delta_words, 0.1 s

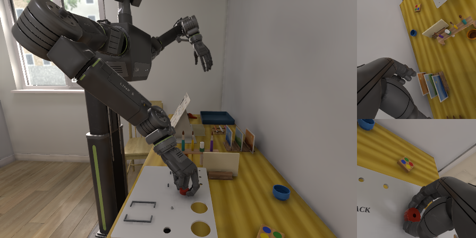R 16 303 414, 0 100 1, 83 1 -55, 19, tips 13 23 104, 20 54 105, 5 55 104, -8 33 50, -18 33 45. L 115 -34 946, 15 88 45, -41 -36 84, 81, tips 13 10 103, 18 -89 104, 3 -90 105, -11 -90 102, -24 -88 86. Base. Camera 406, 0 25 97, 100 0 0

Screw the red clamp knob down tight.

R up 1 near 1 cw 38 close 15t500516495i498493498m500494497r500501498l500501498 L right 0 B500500500
